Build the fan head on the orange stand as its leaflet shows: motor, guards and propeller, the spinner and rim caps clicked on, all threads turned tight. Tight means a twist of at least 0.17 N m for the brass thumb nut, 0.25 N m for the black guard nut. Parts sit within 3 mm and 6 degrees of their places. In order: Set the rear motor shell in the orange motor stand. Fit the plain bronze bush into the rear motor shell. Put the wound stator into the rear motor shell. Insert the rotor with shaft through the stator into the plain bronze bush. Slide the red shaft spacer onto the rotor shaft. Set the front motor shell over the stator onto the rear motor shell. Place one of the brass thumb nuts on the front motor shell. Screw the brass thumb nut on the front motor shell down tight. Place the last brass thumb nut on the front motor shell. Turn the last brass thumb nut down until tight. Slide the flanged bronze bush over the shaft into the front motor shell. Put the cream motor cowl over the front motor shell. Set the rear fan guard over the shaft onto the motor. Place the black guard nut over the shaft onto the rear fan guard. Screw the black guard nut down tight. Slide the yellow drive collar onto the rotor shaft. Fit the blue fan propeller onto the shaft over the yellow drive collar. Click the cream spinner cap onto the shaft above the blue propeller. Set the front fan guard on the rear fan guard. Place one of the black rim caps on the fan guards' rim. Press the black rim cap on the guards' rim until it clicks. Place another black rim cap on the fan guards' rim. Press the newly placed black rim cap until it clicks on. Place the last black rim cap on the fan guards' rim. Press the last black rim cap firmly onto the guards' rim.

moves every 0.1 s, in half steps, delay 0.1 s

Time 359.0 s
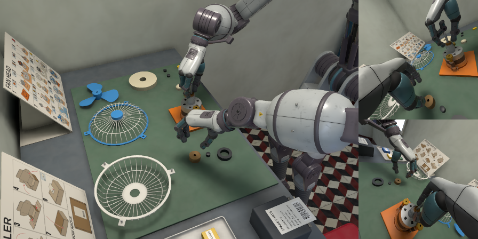C543 R505671483497600498440497420011t521537653i523582654m509555579e561660604 L508683428481598508589521459044t521474653i534410654m509410654e622588347

Rt500497500m500498509
Ri500501500m499500507
Rm499502504
Rm500500503
Rm500500503
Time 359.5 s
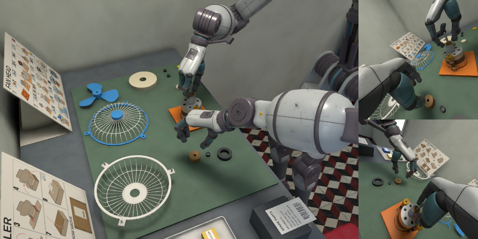C543 R505671483497600498440497420015t521533653i523583654m508554591e561660604 L508683428481598508589521459044t521474653i534410654m509410654e622588347

R500496500m500500502
R500488500
R500484500
hold
hold
hold
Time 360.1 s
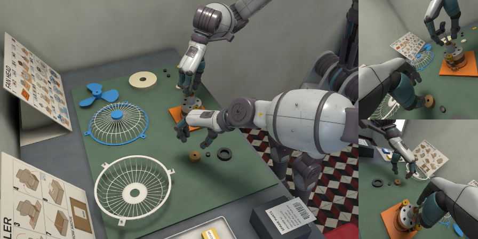C543 R506669483497600498440496420015t521533653i523583654m508554593e560659604 L508682428481598508589521459044t521474653i534410654m509410654e622588347

Rt500497501i499505501m500501501
Rt500479503i499523500m499505513
Rt498454498i499545493m497534540
Rt499439486i502563480m497572543
Rt499446478i504548480m498593524
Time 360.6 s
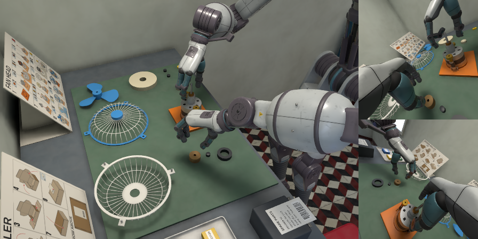C543 R505669483497600498440497420071t520502655i522617652m507571622e560659604 L508683428481598508589521459044t521474653i534410654m509410654e622588347

Rt501466479i506526486
Rt502484486i506513491
Rm501514494
hold
Rt500499499
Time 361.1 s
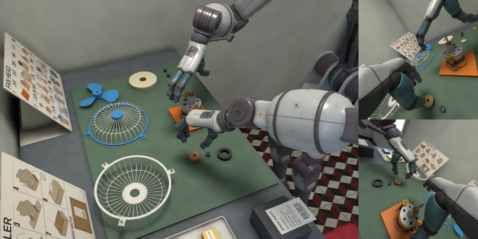C543 R505669483497600498440497420119t521456630i530659631m506657633e560659604 L508683428481598508589521459044t521474653i534410654m509410654e622588347

R494502506500504500500t500504503i500496504m500497504
R483504518500510500500t500507507i500492508m500492508
R470506536501518498500t500510510i500489510m500489510
R457510554501526498500i500494505m500495505
R446514567501532498500i500495504m500496503
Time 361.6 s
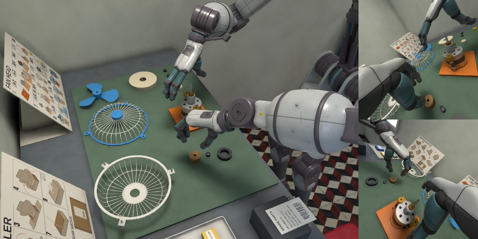C543 R501670487498600498433497426119t521464638i530651639m506651641e561659606 L508683428481598508589521459044t521474653i534410654m509410654e622588347

R440516574501536498500t500502501
R435514579503540499500
R434516581503540499500t500499499i500498501
R435516579503540499500t500502501i500496502m500498501
R434518581503540499500t500501500i500500499m499500500
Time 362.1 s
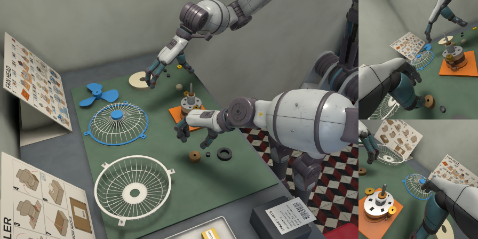C543 R485674507500600499412499452119t521466640i530647642m506648642e565658612 L508682428481598508589521459044t521474653i534410654m509410654e622588347

R434516581503540499500t500499500i500499500m500499500
R434518581503540499500t500499500i500503499m500501500
R435520579501540498500t501500500
R435520579501540498500
R439518576503538499500
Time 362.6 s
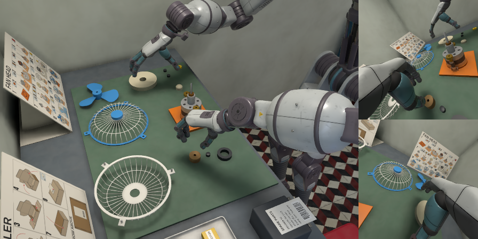C543 R468678527502600499401502486119t521468641i530648642m506649643e567658614 L508683428481598508589521459044t521474653i534410654m509410654e622588347

R442518571503536499500
R453520559502528501500
R465518545502520501500
R480512525502512501500
R490504510502506501500
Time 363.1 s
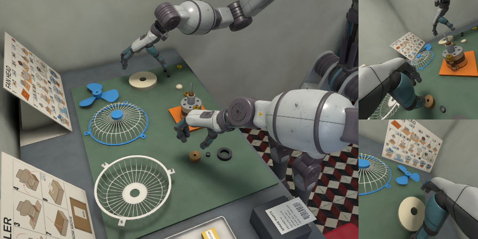C543 R456683542503600499401503511119t522468641i530648642m506649643e566659612 L508683428481598508589521459044t521474653i534410654m509410654e622588347

hold
hold
R501512498e503500504
R501528498e507502504
R500546500
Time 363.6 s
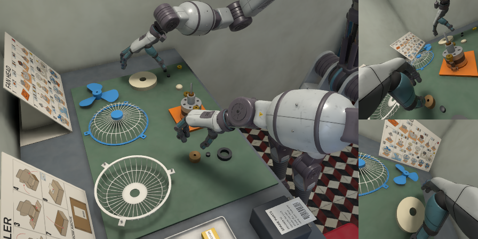C543 R455685542503600499401503512119t522468641i530648642m506649643e566659611 L508683428481598508589521459044t521474653i534410654m509410654e622588347

R500552500
R501554498
R501546498
R500538500
R500528500
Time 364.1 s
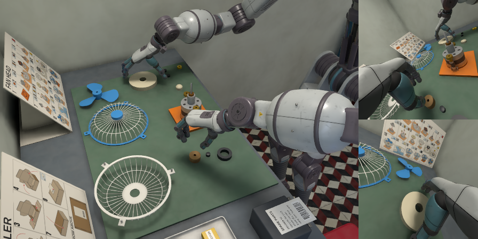C543 R455697542503600499401503512119t522468641i530648642m506649643e570661610 L508683428481598508589521459044t521474653i534410654m509410654e622588347

R500518500
hold
hold
Rt500502501i500497502m500498502
Rt500505503i500493505m500494504
Rt500509505i500490507m500491506
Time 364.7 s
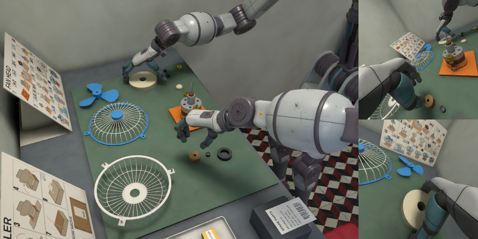C543 R455700542502600499401503512119t522468641i530648642m506648643e571662610 L508682428481598508589521459044t521474653i534410654m509410654e622588347

Rt500511507i500489507m500489507
Rt500508505i500491506m500495503
Ri500501499m500503498
Rt500503501
Rt500505503
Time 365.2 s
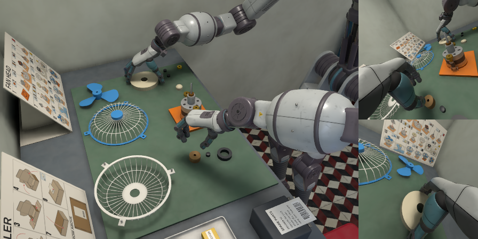C543 R455700542502600499401502512119t521480649i530637651m506639649e571662610 L508683428481598508589521459044t521474653i534410654m509410654e622588347

Rt500508504
Rt500510504
Rt500511502
Rt500510501
Rt500502500i500499500m500499500
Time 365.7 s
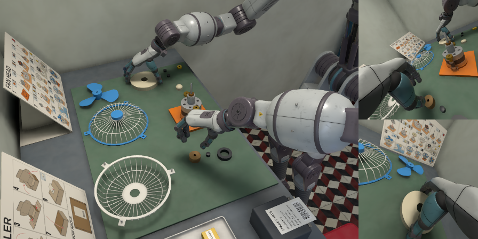C543 R455700542502600499401503512119t521491653i530640648m506643647e571662610 L508683428481598508589521459044t521474653i534410654m509410654e622588347

Rt500501501i500496502m500497501
Rt500504502i500494502m500496501
Rt500507502i500494502
Ri500495502
hold
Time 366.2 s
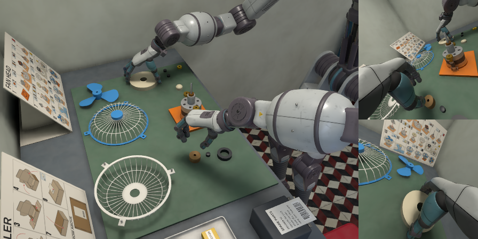C543 R455700542503600499401503512119t521495654i530638648m506640648e571662610 L508683428481598508589521459044t521474653i534410654m509410654e622588347

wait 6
R500494500
R501488498
R506480492500496500500
R513474484500492500500
R528462469500484500500
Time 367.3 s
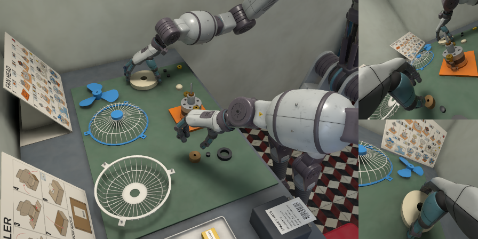C543 R456697541503600499401503510119t521495654i530638649m506640648e570662610 L508683428481598508589521459044t521474653i534410654m509410654e622588347

R541450454500478500500
R551438439500472500500
R557434431498468499500e485484515
R560432430498464499500
R560432430499464497500
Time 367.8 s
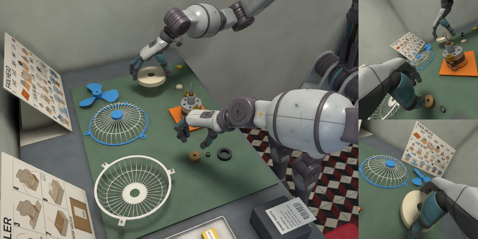C543 R468683528502600500401502488119t521495654i530638649m506640648e569659613 L508683428481598508589521459044t521474653i534410654m509410654e622588347

R559432427499464497500
R559432427499464497500
R562436426499464497500
R562436426498464499500
R563438425498462499500
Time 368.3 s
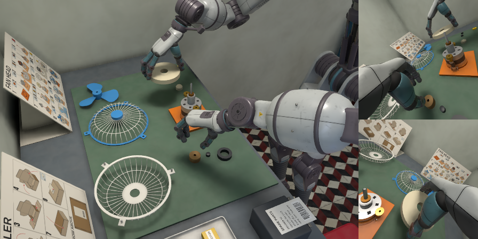C543 R484666510502600501409502458119t521495654i530638649m506640648e562656612 L508683428481598508589521459044t521474653i534410654m509410654e622588347

R565440426499462497500
R563446425499464497500
R562452426499464497500
R556464433498468499500
R548476444498472499500
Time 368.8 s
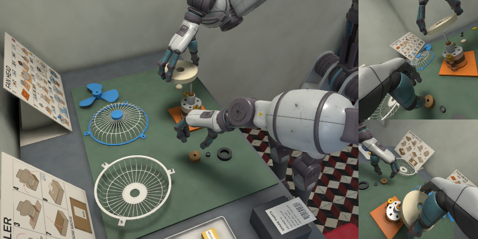C543 R500653492501600502427502431119t521495654i530638649m506640648e553655604 L508683428481598508589521459044t521474653i534410654m509410654e622588347

R538496454499478497500
R528510465499482497500
R518524478
R511532488498494499500
R505548496
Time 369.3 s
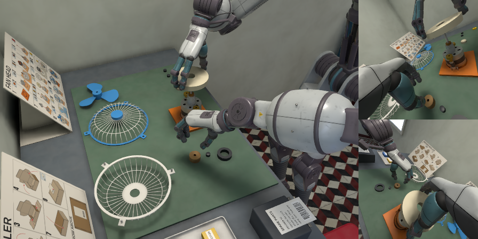C543 R508654483502600502439503421119t521495654i530638649m506640648e551656598 L508683428481598508589521459044t521474653i534410654m509410654e622588347

R503558499
R500556500
R500544500t501505501i499495502m500498501
R500524500
hold
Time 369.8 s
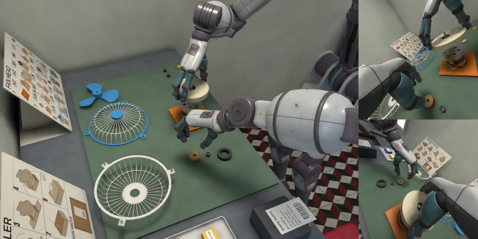C543 R508667482502600502440503420119t522495654i530638649m506640648e557659600 L508682428481598508589521459044t521474653i534410654m509410654e622588347

hold
Rt500507501
hold
R499506502
R498514504499500502500t499507501i500495502m500497501
R498520504
R499520502
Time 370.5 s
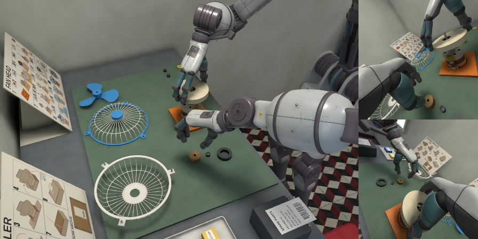C543 R508669483502600502440502420119t522495654i529638649m506639648e558659602 L508683428481598508589521459044t521474653i534410654m509410654e622588347

R500514500
R500506500
hold
hold
R500506500
R500514500
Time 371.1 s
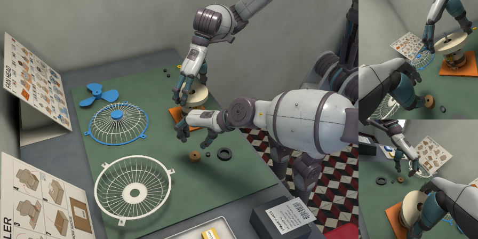C543 R508672483501600501440502420119t521495654i530637649m506639649e560660603 L508682428481598508589521459044t521474653i534410654m509410654e622588347

R500520500
R500522500
R500522500
R500522500
R500522500
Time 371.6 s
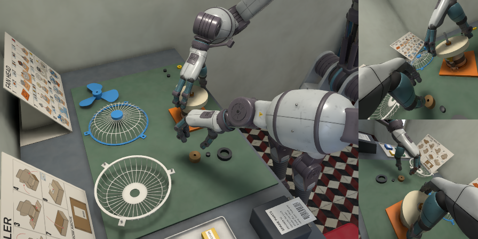C543 R508676483501600501440502420119t521495654i530637649m506639649e562661603 L508683428481598508589521459044t521474653i534410654m509410654e622588347

R500520500
R500512500
hold
hold
Rt500504501i500498501m500499501
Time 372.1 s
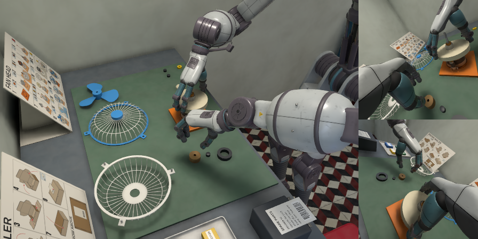C543 R508680483501600501440502420119t521495654i530637649m506639649e563662604 L508683428481598508589521459044t521474653i534410654m509410654e622588347

Rt500499500i500499500m500499500
Ri500501500m500500499
Ri500501499m500501499
Rt500500501i500502499m500502499
Rt500499500m500502499
Rt500495499i500505497m500505497
Rt500486495i500508494m500509494
Rt500480491i500510492m500511492
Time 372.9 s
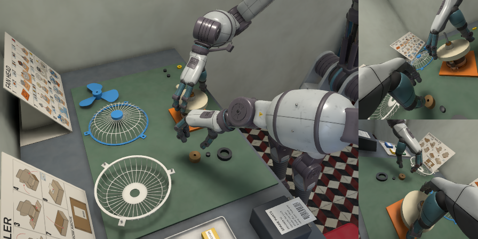C543 R508680483501600501440502420119t521491653i530640648m506642647e563662604 L508683428481598508589521459044t521474653i534410654m509410654e622588347

Rt499484491i500506494m500507494
Rt499492494i500502498m500503498
Ri500499501m500499501
Rt501499499i500498502m500498502
Ri500498502m500497502
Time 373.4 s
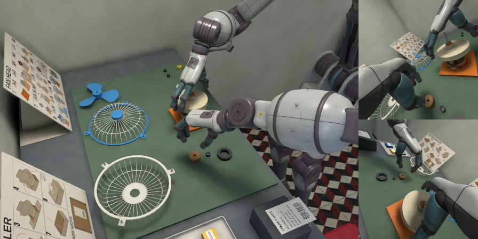C543 R508680483501600501440502420119t520472644i530649641m506652640e563662604 L508683428481598508589521459044t521474653i534410654m509410654e622588347

Rt501500500i500497502m500497502
Ri500497502m500497502
Ri500497502m500497502
Rm500497502
Rm500498502
R500494500m500498502
R500482500
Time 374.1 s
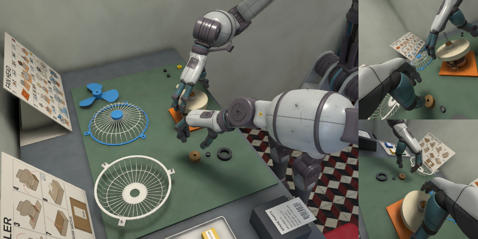C543 R508680483501600501440502420119t521472643i530644644m506645645e563662604 L508683428481598508589521459044t521474653i534410654m509410654e622588347

R500470500
R500468500
R500478500
R500490500
hold
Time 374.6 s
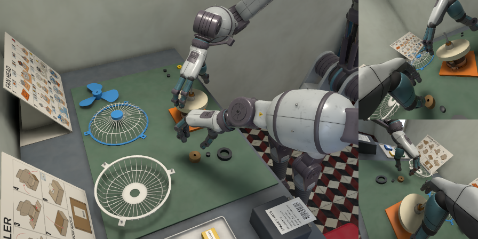C543 R508674483501600501439502420119t521472643i530643644m506644646e561660603 L508683428481598508589521459044t521474653i534410654m509410654e622588347

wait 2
Ri500500501
Rt500503503i501496504m501498502
Rt503507506i503488508m502493505
Rt501512507i503485508m503489507
Rt502512506i503490505m502489507
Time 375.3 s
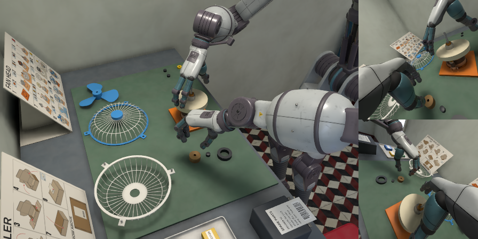C543 R508674483501600501440502420119t522474646i531640648m507642648e561660603 L508683428481598508589521459044t521474653i534410654m509410654e622588347

Rt498508503m501492504
hold
Rt499501500
hold
hold
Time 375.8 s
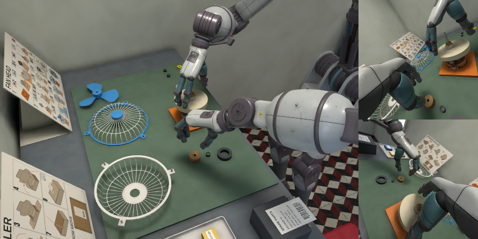C543 R508674483501600501440502420119t522486652i534630653m509630654e561660603 L508683428481598508589521459044t521474653i534410654m509410654e622588347

hold
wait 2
R500482500 L491498486501504498500t500497500i500502500m500502500
R500464500 L483496468500506496500t500495500i500504500m500505500
R498450499 L472494451498508495500t500495500i500504500e470436505
R500454500 L468496442497510494500t500495500i500504500m500505500e463430510
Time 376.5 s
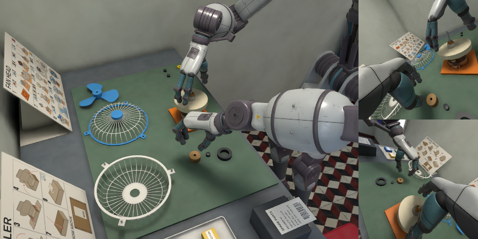C543 R508669483501600501440502420119t522486652i534630653m509630654e559660602 L506682424482598509588520457038t521471653i534413654m509413654e620583347

R500458500500500500500t500509502i500493501m500496500 L468494445497510494500t500496500i500504500m500504500e454422514
R498468499t500513502i500490501m500493500 L474492455498508495500t500498499i499500500m500501500e454424518
R498478499t499515501i500488501m500490500 L483496468498506495500t501493498i499503499m500503499e457436520
R498480499t499512500i500490500m500490500 L482494470497504496500t500499500i500502500m500501500e467450519
R500482500t500510500i500490500m500489500 L482498470496504498500t500496500i500502500m500502500e486486509
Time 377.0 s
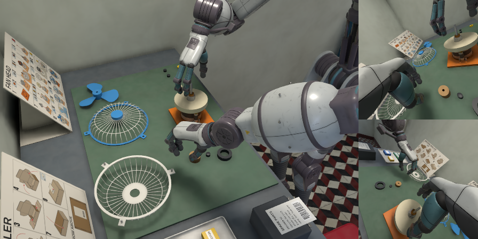C543 R508660483501600501439501420099t521501653i534618655m509622654e554657600 L500680412487599508585515450026t522464652i533417654m509418654e610566350

R498484499t500510500i500489500m501489500 L484498471497504496500t500492498i500504499m500504499e510522494
R499482497500498500500t500511500i500489500m501489500 L485496469497504496500t500502500i500500501m500499500
R490484485500494500500t500511500i500489500m500489500 L475496453497508496500i500499501
R474482472500488500500t500510500i500489500m500489500 L457490427496512495500
R460492460500484500500t500509500i500489500m500489500 L450492407496514491500
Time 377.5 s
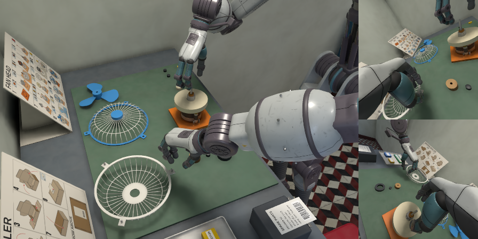C543 R506656481501600501442501419065t521516653i534601655m509604654e552656598 L495679402490599506583511445026t522464652i533418655m509418654e611571349

R456500456500480500500t500508500i500489500m500489500 L446492401494516490500
R455508458500480500500t500508500i500489500m500489500 L448496406493516492500
R456510459500480500500t500509500i500495500m500489500 L449498416492514494500
R456510459497480501500t500509500i500495500m500494500 L462500432494512494500e456516527
R457510457497480501500t500503500i500496500m500495500 L472502451495508497500e465508522
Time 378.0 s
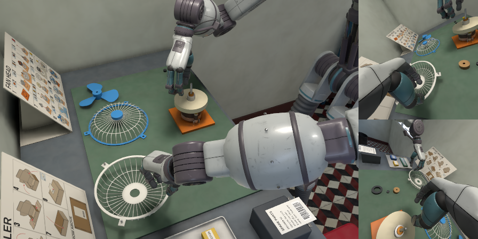C543 R495656470501600502457502410037t521529653i534586655m509587654e543653588 L483678379499600502575502434028t522466653i533418655m509417654e607585353

R458514455497480501500i500499500m500499500 L484504471
R456514456499480502500t500503499i500498499m500497499
R457516457499480502500t500502500i500499500m500499500 L499500497498500499500
R459516458498480499500t500502500i500498500
R456516459498482499500t500504499i500497500m500498500
